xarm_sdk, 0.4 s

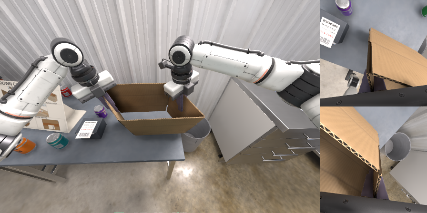R 492 -100 1007, 10 -15 -98, 59 -79 19, 3. L 477 206 1009, 10 -15 -98, 59 -79 18, 3. Base. Head 0 46. Camera 151 0 1365, 70 0 -72, 0 -100 0
right.set_servo_cartesian([492.3, -99.7, 1007.3, 169.3, 0.5, 36.5])
right.set_gripper_position(22)
left.set_servo_cartesian([477.0, 205.8, 1008.8, 169.5, 0.6, 36.6])
left.set_gripper_position(21)
base.move(0.0, 0.0, 0.0)
head.move(-0.1, 45.7)

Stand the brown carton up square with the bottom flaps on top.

right.set_servo_cartesian([485.2, -91.7, 999.8, 176.1, 14.0, 56.2])
right.set_gripper_position(24)
left.set_servo_cartesian([468.5, 213.0, 1001.1, 176.3, 14.0, 56.1])
left.set_gripper_position(25)
